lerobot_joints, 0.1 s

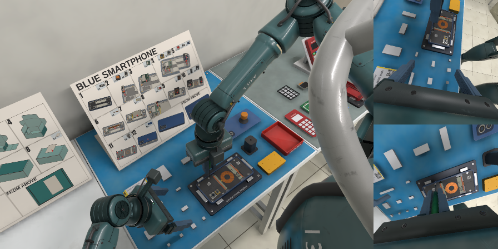R joints 104 32 -127 113 -89 59 -81, 394 -134 888, 0 0 -100, -37 -93 0, 12. L joints 50 33 -69 98 89 -65 -53, 401 8 866, -16 -62 -76, -97 25 0, 100. Torso joints 421. Base. Camera 151 191 1525, 46 -48 -75, -77 -64 -7
{"right_j1.pos": 104.5, "right_j2.pos": 31.7, "right_j3.pos": -126.8, "right_j4.pos": 112.9, "right_j5.pos": -89.4, "right_j6.pos": 58.8, "right_j7.pos": -81.3, "right_grip.pos": 11, "left_j1.pos": 50.3, "left_j2.pos": 33.2, "left_j3.pos": -69.0, "left_j4.pos": 97.9, "left_j5.pos": 88.6, "left_j6.pos": -64.7, "left_j7.pos": -53.0, "left_grip.pos": 91, "t1.pos": 420.5, "forward.pos": 0.0, "left.pos": 0.0, "turn_left.pos": 0.0}

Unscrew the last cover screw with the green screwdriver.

{"right_j1.pos": 104.5, "right_j2.pos": 31.9, "right_j3.pos": -126.5, "right_j4.pos": 112.7, "right_j5.pos": -89.0, "right_j6.pos": 59.1, "right_j7.pos": -51.3, "right_grip.pos": 0, "left_j1.pos": 50.4, "left_j2.pos": 33.3, "left_j3.pos": -69.0, "left_j4.pos": 98.0, "left_j5.pos": 88.7, "left_j6.pos": -64.7, "left_j7.pos": -52.9, "left_grip.pos": 91, "t1.pos": 419.8, "forward.pos": 0.1, "left.pos": 0.0, "turn_left.pos": 0.0}
